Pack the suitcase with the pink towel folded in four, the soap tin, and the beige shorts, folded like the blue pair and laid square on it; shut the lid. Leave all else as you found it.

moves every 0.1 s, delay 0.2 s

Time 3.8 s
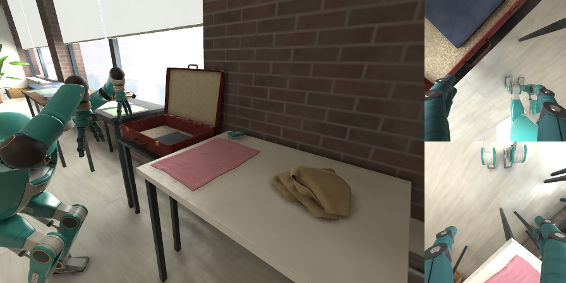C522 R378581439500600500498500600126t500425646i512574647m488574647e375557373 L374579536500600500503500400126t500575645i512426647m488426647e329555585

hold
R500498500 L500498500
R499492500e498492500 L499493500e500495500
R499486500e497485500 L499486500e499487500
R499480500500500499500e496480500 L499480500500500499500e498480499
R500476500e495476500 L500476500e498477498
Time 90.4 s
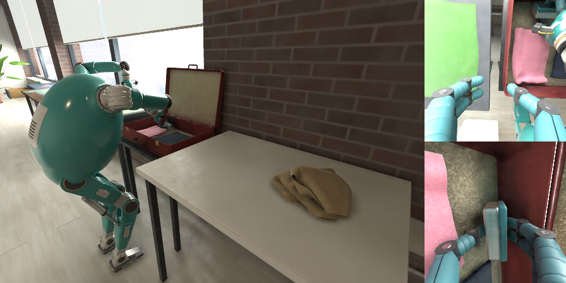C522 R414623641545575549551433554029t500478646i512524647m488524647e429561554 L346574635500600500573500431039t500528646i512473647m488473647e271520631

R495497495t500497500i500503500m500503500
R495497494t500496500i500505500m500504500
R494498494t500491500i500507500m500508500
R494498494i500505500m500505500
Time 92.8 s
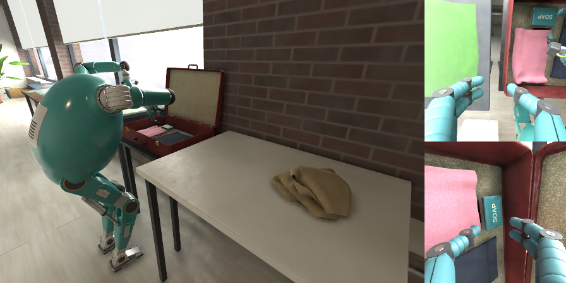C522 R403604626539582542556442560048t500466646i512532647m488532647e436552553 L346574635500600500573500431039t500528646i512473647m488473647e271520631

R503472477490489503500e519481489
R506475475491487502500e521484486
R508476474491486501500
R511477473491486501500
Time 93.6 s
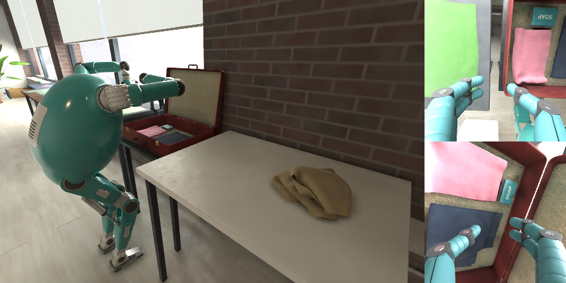C522 R409582602521594528532467589048t500466646i512532647m488532647e454538540 L346574635500600500573500431039t500528646i512473647m488473647e271520631

R516484472490486502500
R516486473490486501500
R517487475491486501500e513488479
R517487477491485501500e512480477
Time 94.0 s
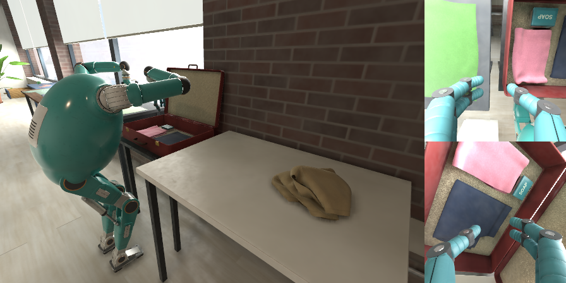C522 R416575590513597519512480597048t500466646i512532647m488532647e461534530 L346574635500600500573500431039t500528646i512473647m488473647e271520631

R516488478492485501500e511482477
R515489479494485501500e510489478
R515490480496484501500e510498479
R515490480497483501500e510500478
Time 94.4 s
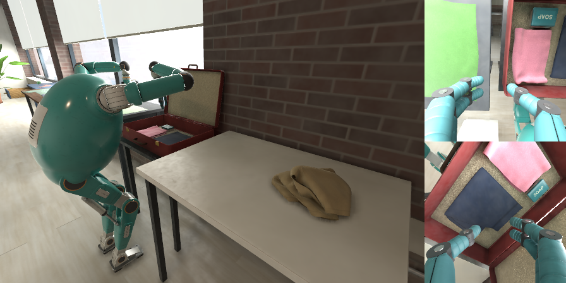C522 R422570579508599510490491599048t500466646i512532647m488532647e466528520 L346574635500600500573500431039t500528646i512473647m488473647e271520631

R515492480497483501500e509499478
R515491481497484501500e507496479
R514492481496484501500e507493477
R515492482497484501500e505489477
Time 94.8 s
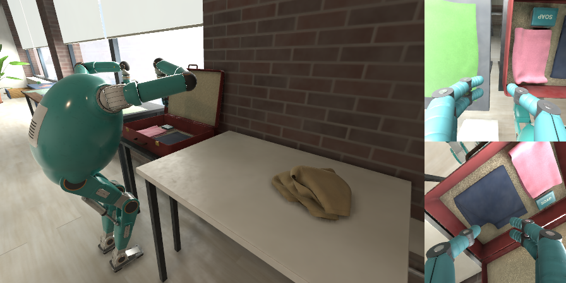C522 R429566571504600507465495594048t500466646i512532647m488532647e471527510 L346574635500600500573500431039t500528646i512473647m488473647e271520631

R515493482497483501500e504493478
R515493482497483501500
R515495483496484501500
R516496484496484501500
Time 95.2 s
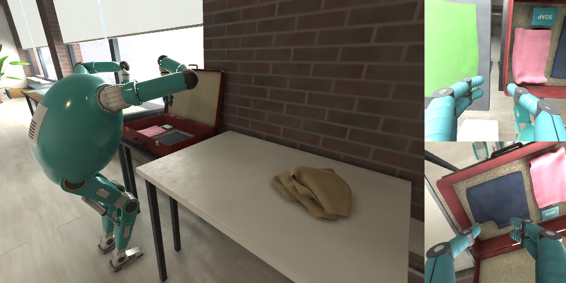C522 R435563562501600504443498582048t500466646i512532647m488532647e473524500 L346574635500600500573500431039t500528646i512473647m488473647e271519631

R515497486497485501500e502497483
R509499491498490500500e500495490
hold
hold
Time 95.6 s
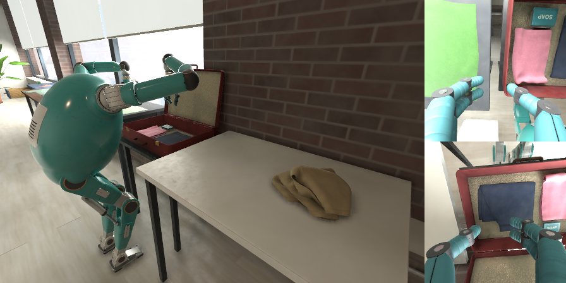C522 R441561557500600500427500568048t500466646i512532647m488532647e474523493 L346574635500600500573500431039t500528646i512473647m488473647e271519631

R500499501
hold
hold
R500500500 B497499500
B489494500
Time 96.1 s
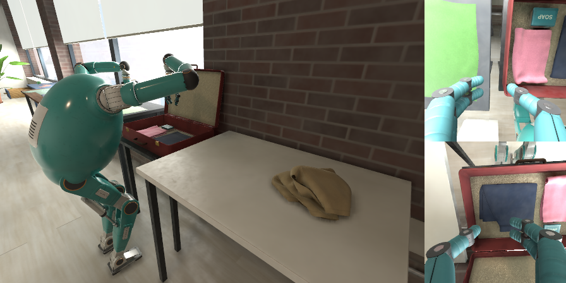C522 R441561557500600499427500568048t500466646i512532647m488532647e474524494 L346574635500600500573500431039t500528646i512473647m488473647e271520631

B478488500
B467482501
B458478501
B451474500
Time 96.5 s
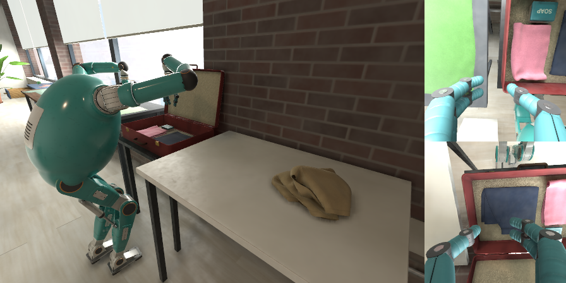C522 R438562548500600499427500568048t500466646i512532647m488532647e471524484 L344574626500600500573500432039t500528646i512473647m488473647e269520622

B447472500
B445471501
B446471501
B450473501
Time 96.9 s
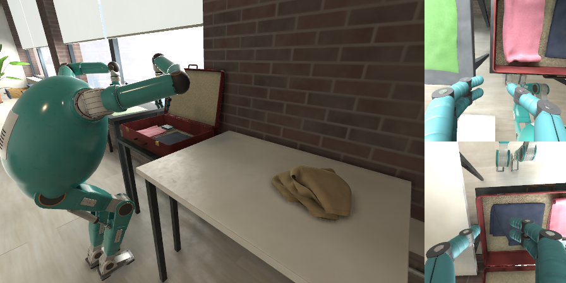C522 R431561523500600499427500568048t500466646i512532647m488532647e465524460 L337574600500600500573500432039t500528646i512473647m488473647e262520597

B456476500
B464481500
B474486500
B485492501
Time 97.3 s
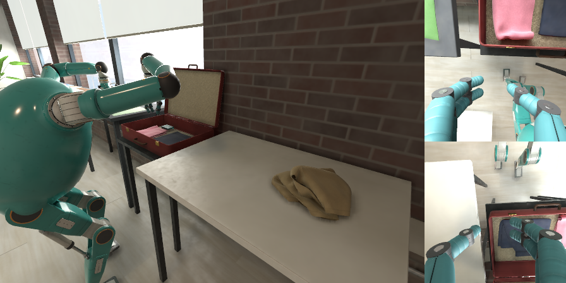C522 R426561500500600500427500568048t500466646i512532647m488532647e459524438 L331574578500600500573500432039t500528646i512473647m488473647e256520575

hold
B500499500
B501498499
B500495500
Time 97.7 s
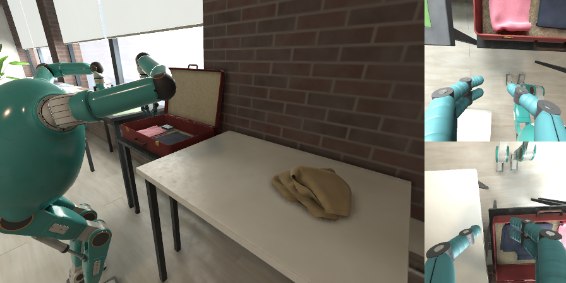C522 R424561497500600499426500568048t500466646i512532647m488532647e458524434 L329574575500600500573500432039t500528646i512473647m488473647e255520570

B499493500
B499491500
B499489500
B500487500
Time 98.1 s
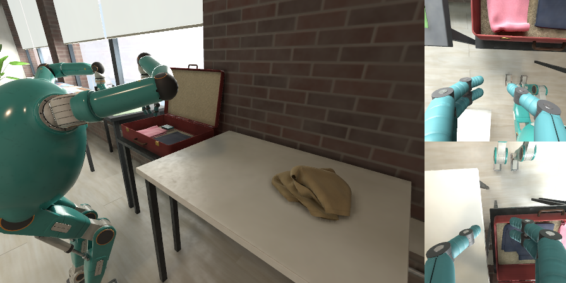C522 R426561495500600499427500568048t500466646i512532647m488532647e460524432 L332574572500600500573500432039t500528646i512473647m488473647e257520569

B500486500
B500484500
B499483500
B499481500
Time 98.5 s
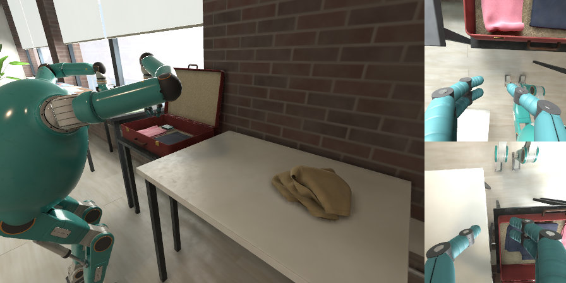C522 R431561491500600499427500568048t500466646i512532647m488532647e464524428 L336574568500600500573500432039t500528646i512473647m488473647e261520564

B500480500
B500478500
B500476500
B499475500
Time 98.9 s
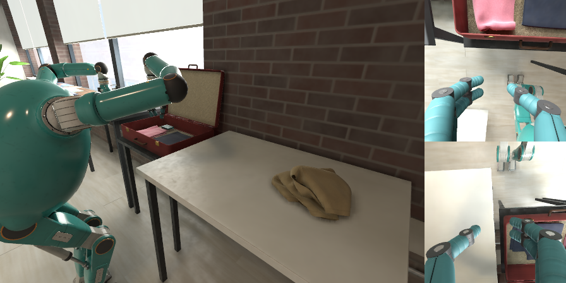C522 R437561485500600499427500568048t500466646i512532647m488532647e471524422 L342574562500600500573500432039t500528646i512473647m488473647e268520558

B499474500
B499472500
B500470500
B500469500
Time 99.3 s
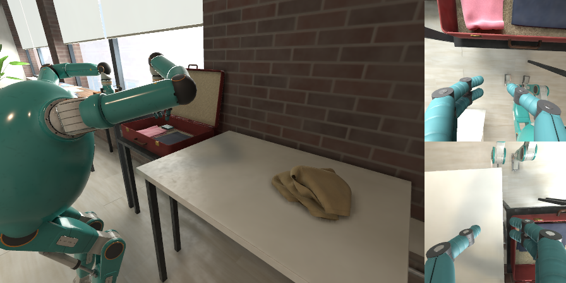C522 R445561476500600499427500568048t500466646i512532647m488532647e479524413 L350574554500600500573500432039t500528646i512473647m488473647e276520550

B499469500
B499468500
B499466500
B500465500
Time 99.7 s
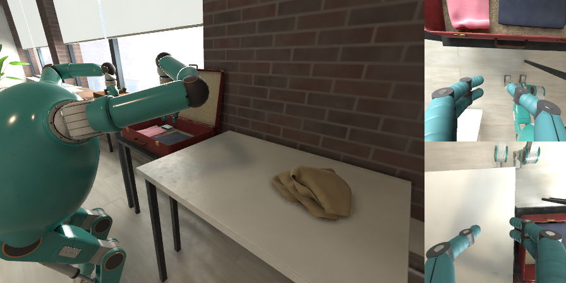C522 R455561467500600499427500568048t500466646i512532647m488532647e489524404 L361574544500600500573500432039t500528646i512473647m488473647e286520540

B500464500
B499463500
B499463500
B499462500
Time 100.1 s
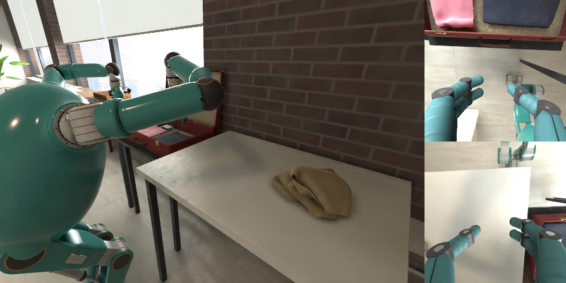C522 R467561456500600499427500568048t500466646i512532647m488532647e500524393 L372574534500600500573500432039t500528646i512473647m488473647e297520529

B499462500
B499461500
B500460500
B500460500
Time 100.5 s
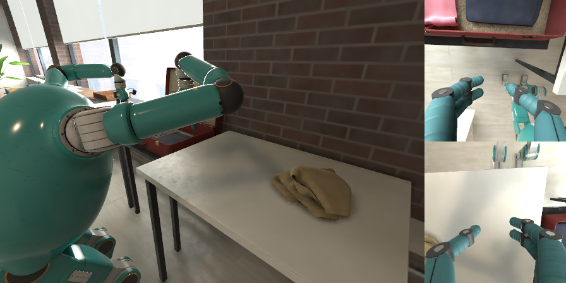C522 R479561444500600499427500568048t500466646i512532647m488532647e512524381 L384574522500600500573500432039t500528646i512473647m488473647e309520518

B499460500
B499460500
B499460500
B499459500
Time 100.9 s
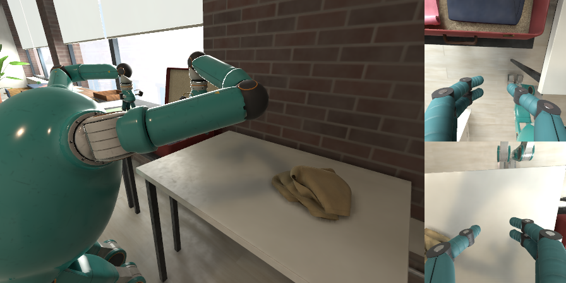C522 R492561432500600499427500568048t500466646i512532647m488532647e525524369 L397574509500600500573500432039t500528646i512473647m488473647e322520506

B499459500
B500460500
B500460500
B499460501
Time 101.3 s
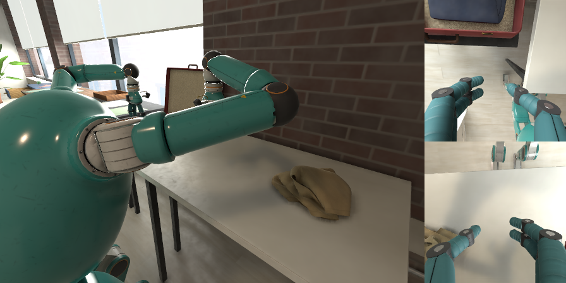C522 R505561419500600499427500568048t500466646i512532647m488532647e538524357 L410574497500600500573500432039t500528646i512473647m488473647e335520493

B499461501
B499461500
B499461499
B499462500
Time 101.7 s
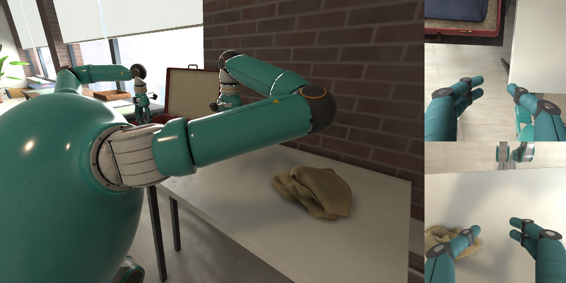C522 R517561407500600499426500568048t500466646i512532647m488532647e551524345 L422574485500600500573500432039t500528646i512473647m488473647e347520481

B500463500
B500464500
B499465500
B499466500
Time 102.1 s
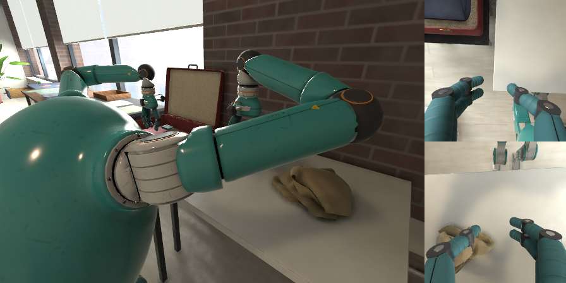C522 R529561396500600499426500568048t500466646i512532647m488532647e563524333 L434574474500600500573500432039t500528646i512473647m488473647e360520470

B499466500
B499467500
B500468500
B500470500
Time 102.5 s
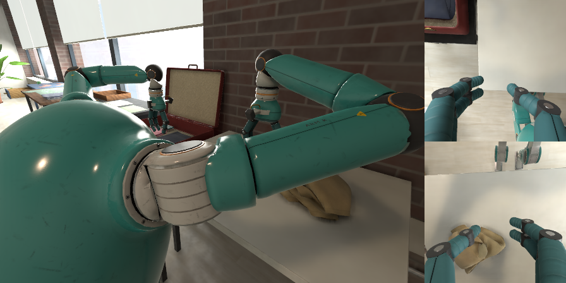C522 R540561386500600499426500568048t500466646i512532647m488532647e573524323 L445574463500600500573500432039t500528646i512473647m488473647e370520459

B499471500
B499473500
B500474500
B500475500
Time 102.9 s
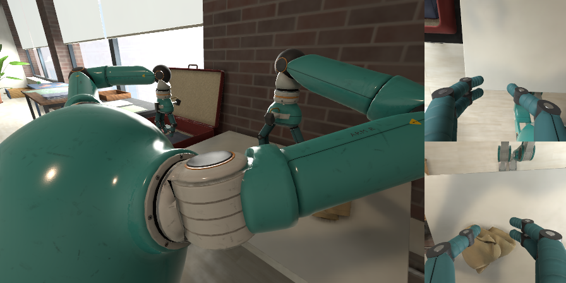C522 R549561377500600499426500568048t500466646i512532647m488532647e582524314 L454574454500600500573500432039t500528646i512473647m488473647e379520450

B499477500
B499478500
B500480500
B500481500
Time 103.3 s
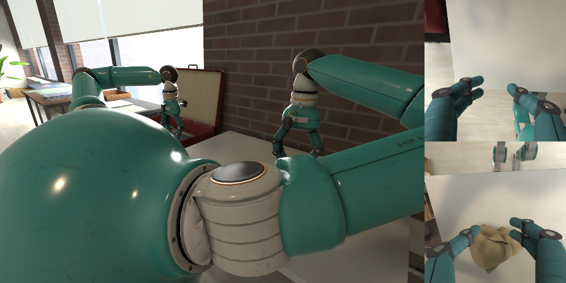C522 R557561370500600499426500568048t500466646i512532647m488532647e590524307 L462574447500600500573500432039t500528646i512473647m488473647e387520443

B500483500
B500485500
B500487500
B499488500
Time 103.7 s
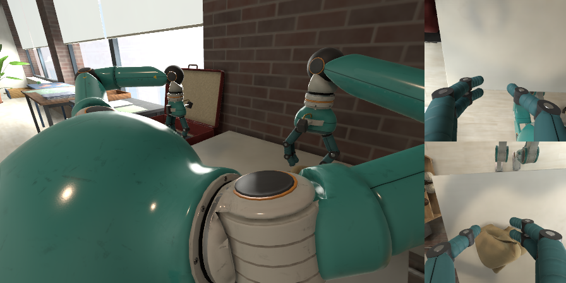C522 R562561364500600499426500568048t500466646i512532647m488532647e595524302 L467574442500600500573500432039t500528646i512473647m488473647e392520438

B499490500
B500492500
B500493500
B500495500
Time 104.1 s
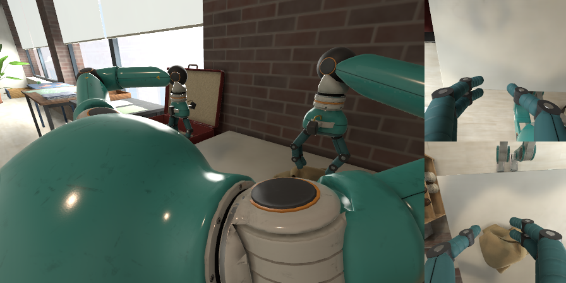C522 R565561361500600499426500568048t500466646i512532647m488532647e599524298 L470574439500600500573500432039t500528646i512473647m488473647e396520435

hold
hold
hold
hold
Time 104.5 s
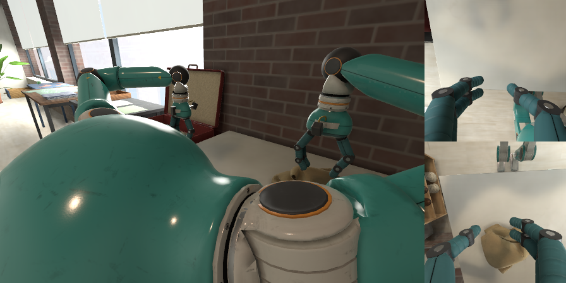C522 R566561360500600499426500568048t500466646i512532647m488532647e600524297 L471574438500600500573500432039t500528646i512473647m488473647e397520434

hold
R509500505t500496500i500505500m500505500 L518499500500493499500t500505500i500495500m500495500
R517499512501500499500t500487500i500513500m500513500 L536499500500487498500t500513500i500487500m500487500
R520500515t500479500i500521500m500521500 L544499500500485498500t500521500i500479500m500479500
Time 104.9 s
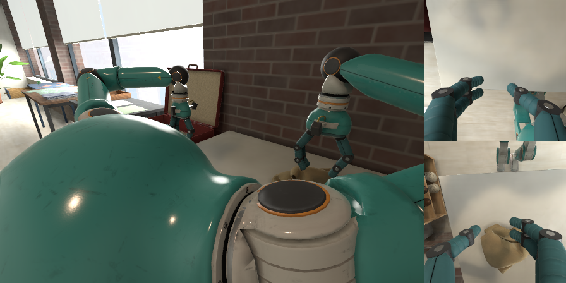C522 R567561361500600500426500568049t500466646i512532647m488532647e600524298 L474574438501600500576499435040t500529646i512472647m488472647e399520435

R520500514502500498500t500475500i500526500m500526500 L543499500500484497500t500526500i500474500m500474500
R520500513i500521500m500521500 L542499499500484497500t500524500i500475500m500475500
R519499513502501498500t500487499i500513499 L541499499500484497500
R520499514i500505499 L542499499499484497500t500510499
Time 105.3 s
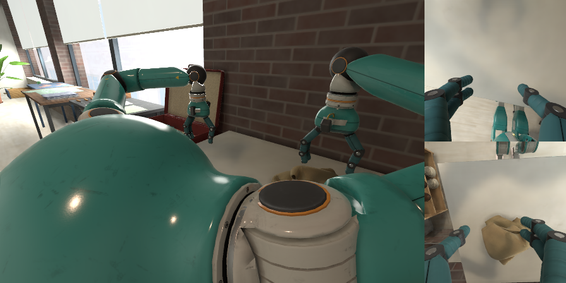C522 R576561367502600502426500568099t500441646i512558647m488558647e599525300 L493574438504600500589496455092t500555646i512446647m488446647e416522443

R520499514501500499500 L542499500500484497500e538498504
R519500514502500498500 L542499500500484497500t500502500
R519500513t500501500 L542498499500484497500
R519499514502500498500t500501500 L542499499500484497500
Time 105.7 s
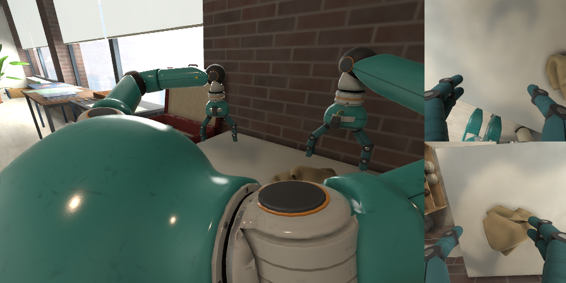C522 R585561374504600504427500568110t500436645i512563647m488563647e599526303 L512573438508600501597493478109t500564645i512438647m488438647e433523445

R520500514e498497507 L542499499500485497500
R520500514501500499500 L542499500500485497500
R519499514502500498500t500499500 L542499499500484497500
R519500513 L542500499500484497500
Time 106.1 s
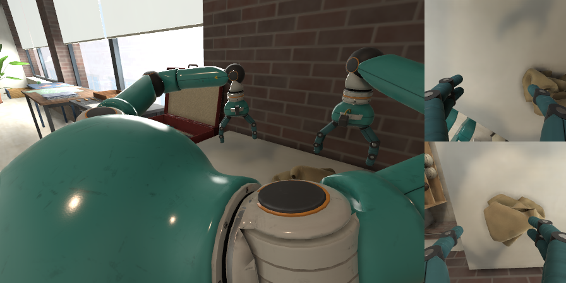C522 R594560380505600506427500568109t500436645i512563647m488563647e598525307 L530573438511599503599489502110t500564646i512438647m488438647e450523444

R519499513502500498500 L542498499500485496500
R520499514 L542498499500485497500
R520499514502501499500 L542498500500484497500
R519500514502501498500 L542499499500484497500
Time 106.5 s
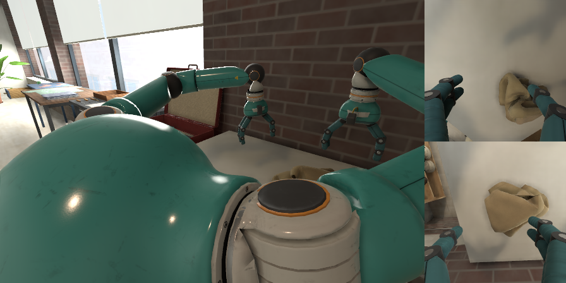C522 R602560386507599508427500568110t500436645i512563647m488563647e597526311 L549572438514599505596485525110t500564646i512438647m488438647e467523439

R519500513 L542499499500484497500
R519499513501500498500 L542498499501484497500
R518500513 L539498499501485497500
R511500508501500499500 L524499500500491497500
